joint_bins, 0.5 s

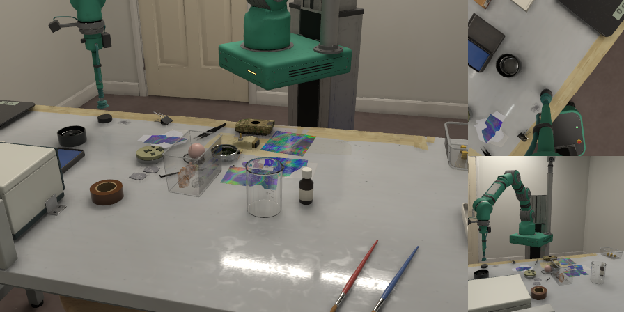R joints -5 25 26 82 -15 56 -10, 632 50 43, 1 0 -100, 0 -100 0, 40. Torso joints 497. Camera 962 1408 539, -43 -79 -44, -87 49 -3

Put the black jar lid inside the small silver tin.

129 127 129 129 128 126 128 255 128
